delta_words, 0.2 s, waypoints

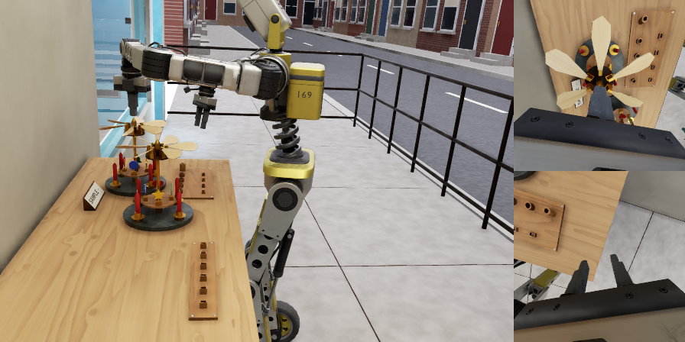R -212 459 1887, -17 98 -12, -59 0 81, 40. L -397 343 1539, 0 100 1, 99 0 -15, 0. Base. Camera 610, 2 33 95, 100 -5 0

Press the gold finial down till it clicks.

R near 1 L near 1 tipaway 0 B500500500
